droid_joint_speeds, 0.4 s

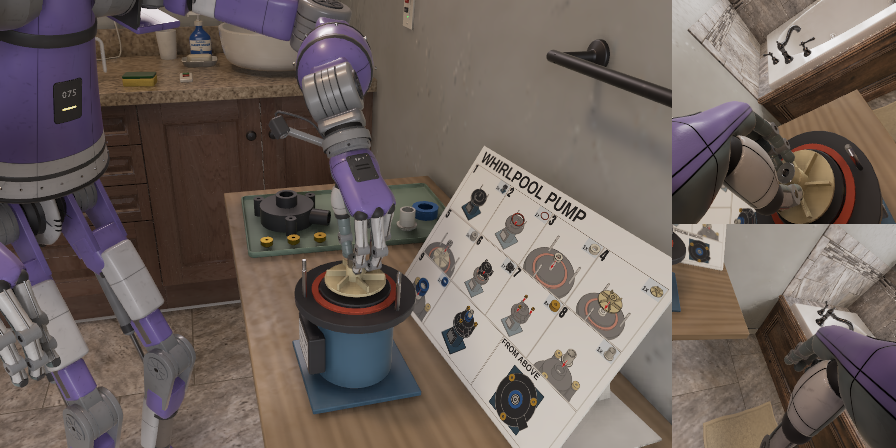R joints 17 28 25 131 36 -94 1, 391 -344 222, 0 0 -100, 100 0 0, 96, tips 15 -12 123, 21 106 124, 4 106 125, -13 107 122. L joints 94 30 -87 88 55 -52 35, 576 27 195, 0 0 -100, -85 53 1, 25, tips 17 -27 124, 24 -67 125, 6 -67 125, -10 -41 59. Torso joints 468. Base. Camera 921 -576 596, -47 76 -45, 85 53 1

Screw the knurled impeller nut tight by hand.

[0.00, 0.00, 0.00, 0.00, 0.00, 0.00, 0.00, 0.00, 0.000, 0.000, 0.000, 0.000, 0.000, 0.000, 0.000, 0.000, 0.000, 0.000, 0.000, 0.000, -0.12, -0.47, 0.14, -0.10, -0.74, -1.36, 1.98, 0.72, -0.003, 0.001, 0.000, 0.000, 0.000, 0.000, 0.000, 0.000, 0.000, 0.000, 0.001, 0.012, -0.001, 0.000, 0.000, 0.000]
